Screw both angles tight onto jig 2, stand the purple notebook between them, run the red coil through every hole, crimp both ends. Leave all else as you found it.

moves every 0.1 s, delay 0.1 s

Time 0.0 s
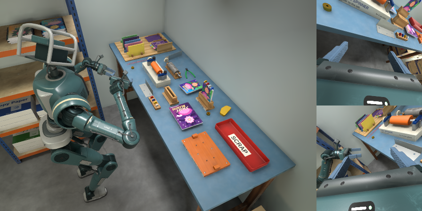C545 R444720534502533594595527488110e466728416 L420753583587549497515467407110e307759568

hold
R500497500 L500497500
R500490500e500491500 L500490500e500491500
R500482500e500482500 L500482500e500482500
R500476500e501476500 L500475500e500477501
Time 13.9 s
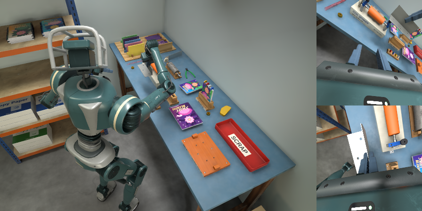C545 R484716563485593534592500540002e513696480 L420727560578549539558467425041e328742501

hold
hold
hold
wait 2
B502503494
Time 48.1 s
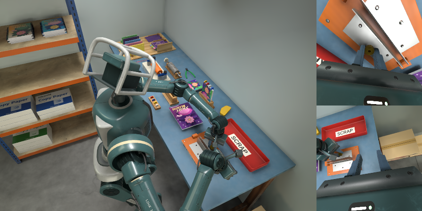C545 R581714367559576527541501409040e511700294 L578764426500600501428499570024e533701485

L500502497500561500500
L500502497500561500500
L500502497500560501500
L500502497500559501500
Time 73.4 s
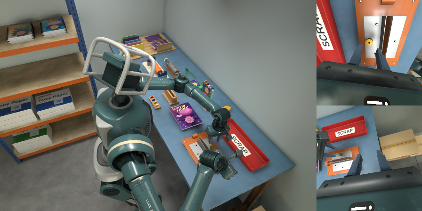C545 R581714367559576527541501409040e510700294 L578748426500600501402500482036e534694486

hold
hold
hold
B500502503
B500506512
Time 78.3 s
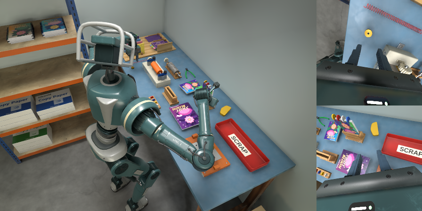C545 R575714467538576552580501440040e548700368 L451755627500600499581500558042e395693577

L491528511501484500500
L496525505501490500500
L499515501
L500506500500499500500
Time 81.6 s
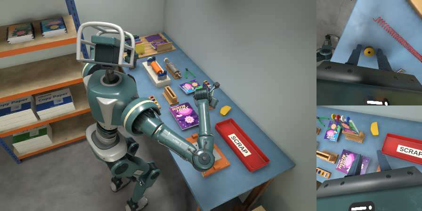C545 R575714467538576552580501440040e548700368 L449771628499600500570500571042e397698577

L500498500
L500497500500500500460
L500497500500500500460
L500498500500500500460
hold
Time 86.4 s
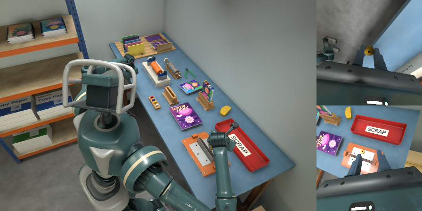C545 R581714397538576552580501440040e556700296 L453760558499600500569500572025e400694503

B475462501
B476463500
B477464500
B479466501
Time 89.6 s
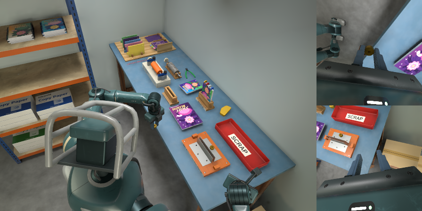C545 R586714350538576552581501441040e561700252 L502748447500600500572500570025e430697459

L551500464500501500500
L553501467
L555501469500501499500
L556501472500501499500
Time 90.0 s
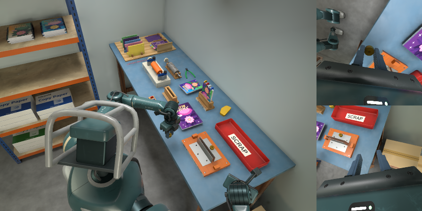C545 R586714350538576552581501441040e561700252 L523748432499600500573501569025e455699453

L557501473500501499500
L557502474500501499500
L555504475500502499500
L544512481
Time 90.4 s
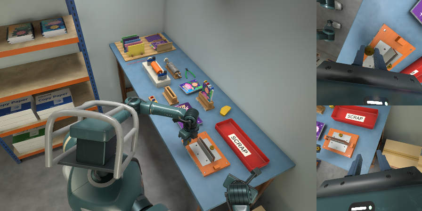C545 R586714350538576552581501441040e561700252 L547749420499600500574500568025e478698439

L531521487
L517527494
L507526498
L501517501
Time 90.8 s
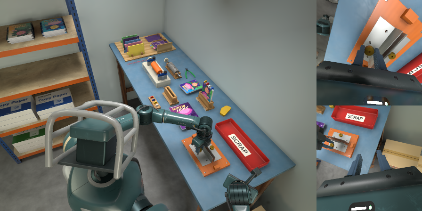C545 R586714350538576552581501441040e561700252 L559757415500600500574500567025e485701430

hold
hold
L500499500
L500500500500499500500
L500502501500492501500
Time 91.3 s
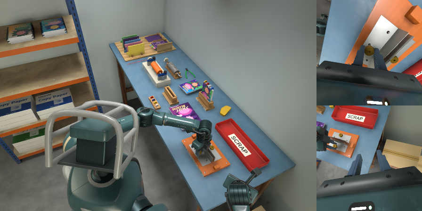C545 R586714350538576552581501441040e561700251 L559760415500600500574500567025e485702430

L499504502500485501500
L498505502500484500500
L498505502500487500500
L499504501500492500500
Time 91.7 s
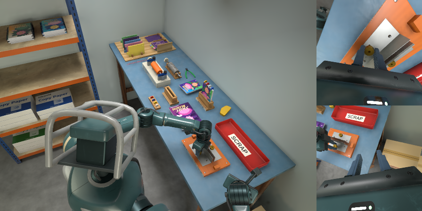C545 R586714350538576552581501441040e561700251 L558762416500600500560500580025e484703430

L500504501
L500505500
L500505500
hold
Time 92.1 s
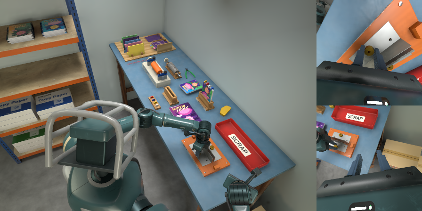C545 R586714350538576553581501441040e561700251 L558763416500600500557500582025e484704430

hold
L500505500499515501500
L500505500499531500500
L500505500500545500500
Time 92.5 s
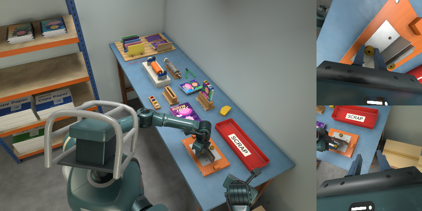C545 R586714350538576553581501441040e561700251 L558763416500600500572501569025e485703430

L499505501500554500500
L499505501500559500500
L499505501500560500500
L500505501500560500500
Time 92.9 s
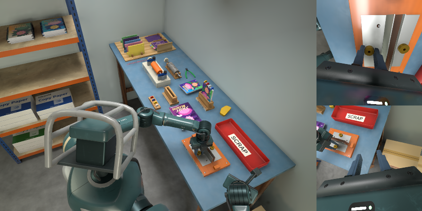C545 R586714350538576553581501441040e561700251 L558763416500600500600500496025e485702431

L500505501500560500500
L500505501500560500500
L499505501500561500500
L499505501500561500500
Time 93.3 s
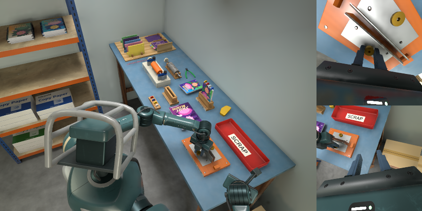C545 R586714350538576553581501441040e561700251 L558763416500600500562500422025e485700431

L499505501500560500500
L500505501500560500500
L500505501500560500500
L500505500500560500500
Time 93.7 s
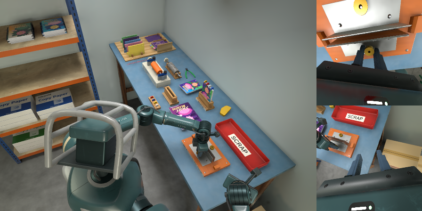C545 R586714350538576553581501441040e561700251 L558763416500600500482500402025e485699431

L499505500500560500500
L499505500500561500500
L499505501500561500500
L500505501500560501500
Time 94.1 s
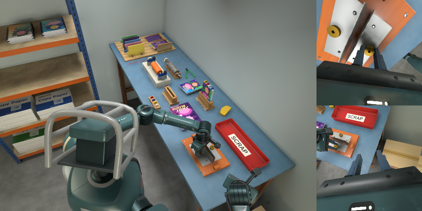C545 R586714350538576553581501441040e561700251 L558763415500600500413500450025e485698431

L500505501500560501500
L500505501500560500500
L499505501500560500500
L499505501500560500500
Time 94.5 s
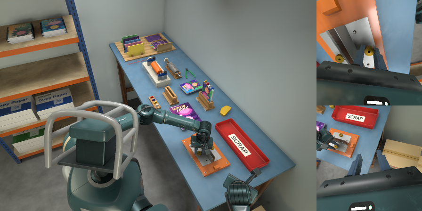C545 R586714350538576553581501441040e561700251 L558763415500600500405500532025e485698431

L499505501500561500500
L499505501500561500500
L499505501500559501500
L499505501500553501500
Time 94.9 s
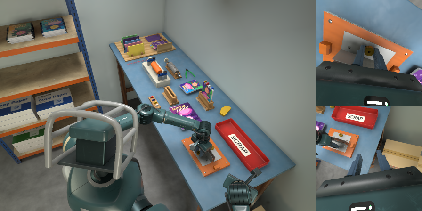C545 R586714350538576553581501441040e561700251 L558763415500600500462500593025e485697431

L499505501500544500500
L499502501500526500500
L500500502500510500500
hold
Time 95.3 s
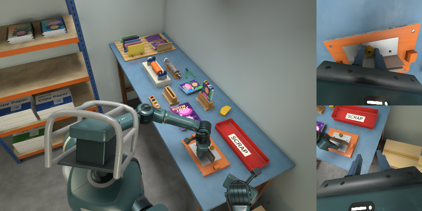C545 R586714350538576552581501441040e561700252 L558763416499600500502500600025e485697431

hold
hold
L500494499500490500500
L501489499500479500500
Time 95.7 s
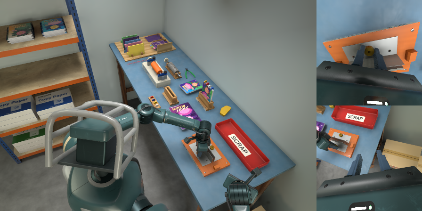C545 R586714350538576552581501441040e561700252 L558763416499600500497500600025e485696431

L501491499500470500500
L500497499500465501500
L500500499500460501500
L501500500500455500500
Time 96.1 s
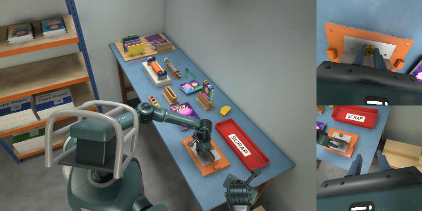C545 R586714350538576552581501441040e561700252 L558760416499600500450500587025e486695431

L501499500500449500500
L500499500500444500500
L500500499500441500500
L500500500501441500500
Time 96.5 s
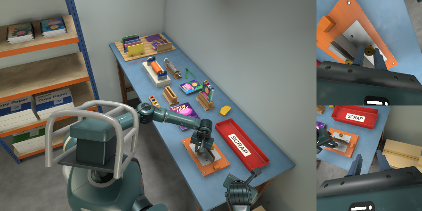C545 R586714350538576552581501441040e561700252 L558760415499600499403500526025e486696431

L501500500501441501500
L501500499500441500500
L501500499500441500500
L500500500500441500500
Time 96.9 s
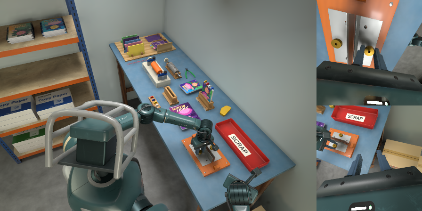C545 R586714350538576552581501441040e561700252 L559760415499600500417499444025e486696431

L500500500500440500500
L500500500500440500500
L501500500500441501500
L501500500500441501500
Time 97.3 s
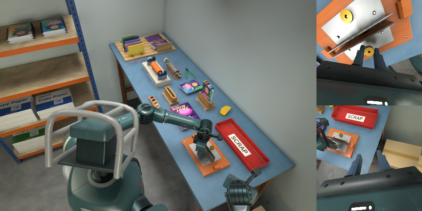C545 R586714350538576552581501441040e561700252 L559760415499600499488499401025e486697431

L501500499501441500500
L500500499501441500500
L500500500500441500500
L500500500500440500500
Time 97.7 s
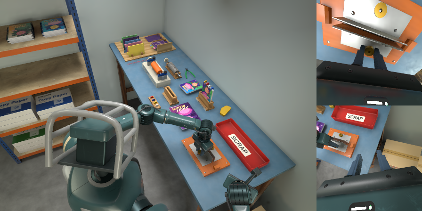C545 R586714350538576552581501441040e561700252 L559760415500600500567500426025e486697430

L501500500500440501500
L501500499500441501500e500505497
L501500499500441500500
L500500500501441500500
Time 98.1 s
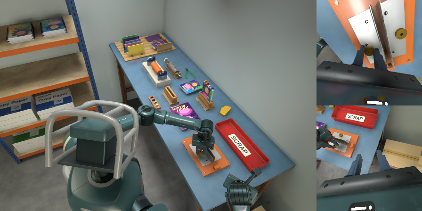C545 R586714350538576552581501441040e561700251 L560760415499600500600501503025e486699429

L500500500501441501500
L501501499500444501500
L501501499500454500500
L500500500500467500500
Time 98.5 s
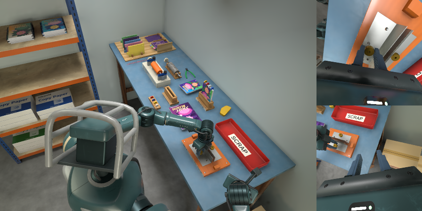C545 R586714350538576552581501441040e561700251 L560760415499600500569501572025e487700429

L500499500500482500500
hold
hold
hold
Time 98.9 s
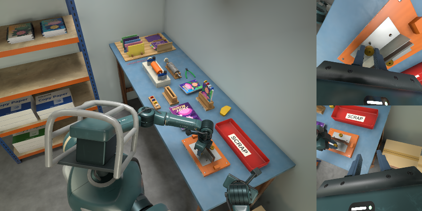C545 R586714350538576552581501441040e561700251 L560760415499600500557501582025e487700429

L496503502500499499500
L493507504501498499500
L494508504
L497507502500499500500
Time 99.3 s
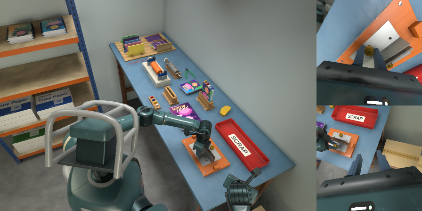C545 R586714350538576552581501441040e561700251 L558762416500600501555499583025e484701431

L499506501
L500505501
L500503500
hold
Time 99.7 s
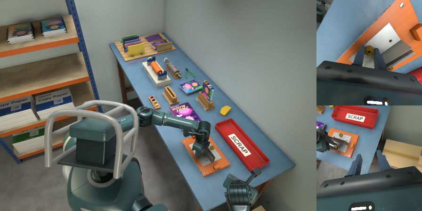C545 R586714350538576553581501441040e561700251 L558764416500600500555500584025e484702431

hold
L500503500500514500500
L500503500500530500500
L500503500500545500500
L500503500501555500500
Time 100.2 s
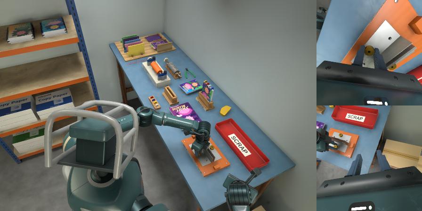C545 R586714350538576552581501441040e561700251 L558764416500600500576500565025e484701431

L500503500501559500500
L500503500500560500500
L500503500500560500500
L500503500500560500500
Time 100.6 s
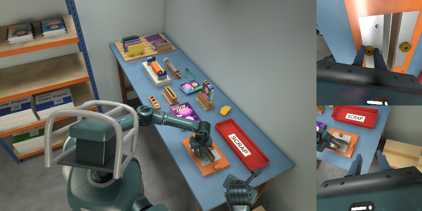C545 R586714350538576552581501441040e561700251 L558764416500600500599500487025e484700431

L501503500500561500500
L501503500500561500500
L501503500500560500500
L501503500501560500500
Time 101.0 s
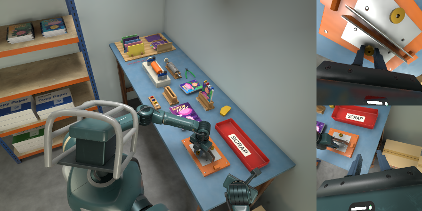C545 R586714350538576553581501441040e561700251 L558764416500600500555500416025e485699431

L501503500501560500500
L501503500500561500500
L501503500500561500500
L501503500500560500500
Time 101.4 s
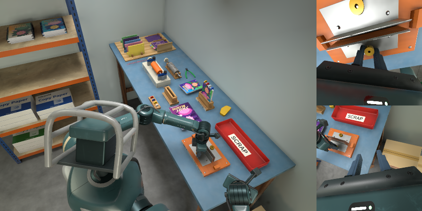C545 R586714350538576553581501441040e561700251 L558764416500600500472500404025e485698432

L501503499500560500500
L501503499500560500500
L501503499500561500500
L501503499500561500500
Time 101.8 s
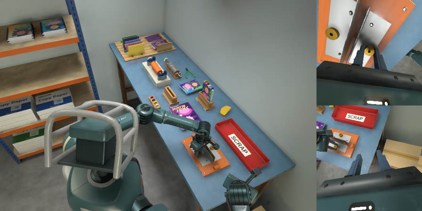C545 R586714350538576552581501441040e561700251 L558764416500600500409500458025e485697432

L501503499500560500500
L501503499500560500500
L501503499500561500500
L501503499501561500500
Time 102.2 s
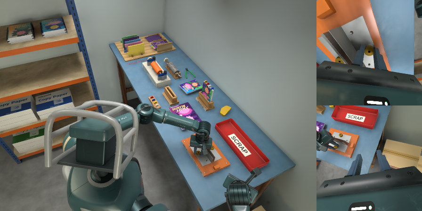C545 R586714350538576552581501441040e561700251 L558764416500600500409500542025e485697432

L501503499501560500500
L501503499500559500500
L500503499500553500500
L500502499500544500500
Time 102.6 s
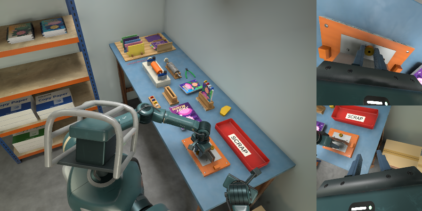C545 R586714350538576552581501441040e561700251 L558764416500600501471500596025e485696432

L500500499500527500500
L500499499
hold
L501498499
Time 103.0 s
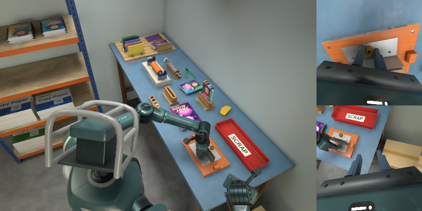C545 R586714350538576552581501441040e561700251 L558764416500600500502500600025e485696432

hold
hold
L500499499500491500510
L501499499500479500507
L501500499500462500500
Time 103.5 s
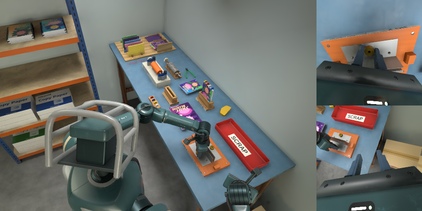C545 R586714350538576552581501441040e561700251 L558764416500600500488500599033e485696432

L500501501500448500500
L499502501500441500500
L500501501500439500500
L500501500500439500500
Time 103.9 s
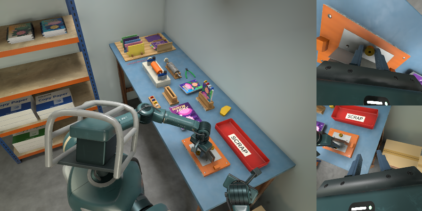C545 R586714350538576552581501441040e561700251 L558764416500600501420499560032e485697431

L500501500499440500500
L500501500499440500500
L500500500500440500500
L500500499500440500500
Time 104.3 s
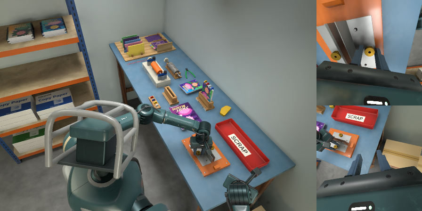C545 R586714350538576552581501441040e561700251 L558765416500600500402500478032e485697431

L500500499500439499500
L500500501500439500500
L500500501500440500500
L500500500500440500500
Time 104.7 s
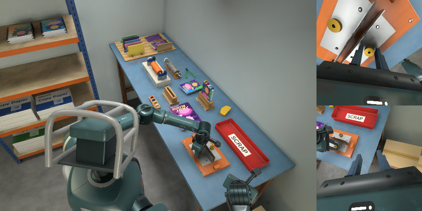C545 R586714350538576552581501441040e561700251 L558765416500600500454500411032e485698431

L500500500500440500500
L500500500500439500500
L500500500500439500500
L500500500500440500500
